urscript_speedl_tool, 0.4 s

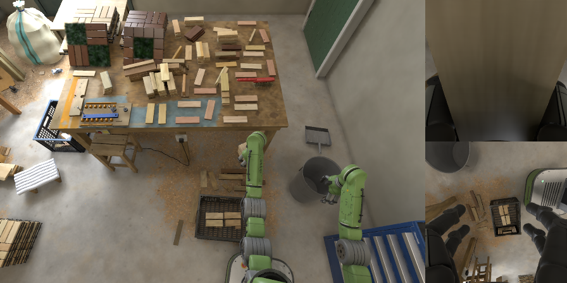R 604 1158 301, 0 100 0, -19 0 -98, 90, tips 18 -53 147, 18 53 147, -18 53 147, -18 -53 147. L 220 1192 478, 0 100 0, -91 0 -41, 43, tips 18 29 145, 18 -30 146, -18 -31 146, -18 29 146. Base. Camera 2091, 1 89 45, 100 -2 0

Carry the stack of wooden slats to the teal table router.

speedl(in_tool([0.000, 0.000, 0.000, 0.00, 0.00, 0.00]), a=5) # right
rq_move(73) # right
set_thumb([0.000, 0.000, 0.000]) # right
set_index([0.000, 0.000, 0.000]) # right
set_middle([0.000, 0.000, 0.000]) # right
set_ring([0.000, 0.000, 0.000]) # right
speedl(in_tool([0.000, 0.000, 0.000, 0.00, 0.00, 0.00]), a=5) # left
rq_move(197) # left
set_thumb([0.000, 0.000, 0.000]) # left
set_index([0.000, 0.000, 0.000]) # left
set_middle([0.000, 0.000, 0.000]) # left
set_ring([0.000, 0.000, 0.000]) # left
set_base([-0.014, 0.041, -0.007])
